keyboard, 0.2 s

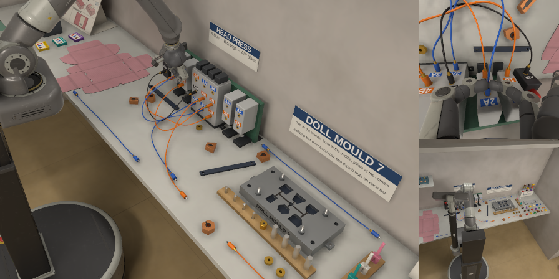R -83 949 1490, 9 96 28, -62 -17 77, 0, tips 0 -14 159, 30 126 155, 0 9 161, -30 126 155. Base. Camera 1107, 4 66 75, 100 -6 0

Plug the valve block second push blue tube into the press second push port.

> z26 thumb 0 -7 1 middle 0 8 0
